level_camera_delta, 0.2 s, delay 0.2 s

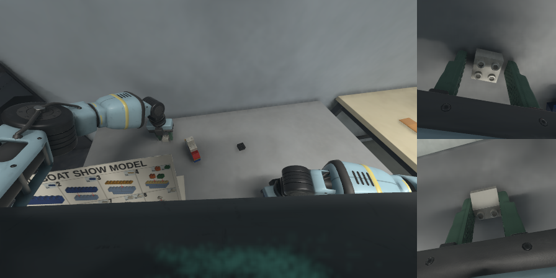R 245 588 130, 0 100 0, -99 0 -17, 31. L -225 589 435, 0 100 0, 100 0 3, 50. Base. Head -2 54. Camera 603, 0 81 59, 100 0 0

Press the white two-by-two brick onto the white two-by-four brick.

R500500500500500500469 L500502500500500500460 B500500500 E501500
